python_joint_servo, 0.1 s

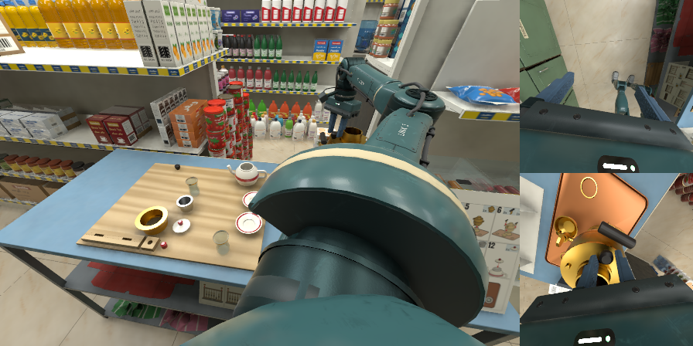R joints 79 107 -75 49 -91 95 -117, 124 -796 1056, 0 -1 -100, 86 -52 0, 31. L joints -34 126 35 94 119 -84 24, 452 369 1133, 0 0 -100, 0 -100 0, 110. Torso joints 441. Base. Head -63 38. Camera 69 -77 1382, 36 -70 -62, -89 -46 0
right.servo_j([1.380, 1.865, -1.303, 0.852, -1.588, 1.664, -2.033])
right.gripper.move(0.031)
left.servo_j([-0.600, 2.195, 0.619, 1.647, 2.069, -1.462, 0.415])
left.gripper.move(0.110)
torso.move(0.441)
base.move(0.000, 0.000, 0.000)
head.move(-1.098, 0.663)

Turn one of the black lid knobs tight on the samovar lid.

right.servo_j([1.381, 1.864, -1.314, 0.852, -1.582, 1.657, -2.043])
head.move(-1.096, 0.663)
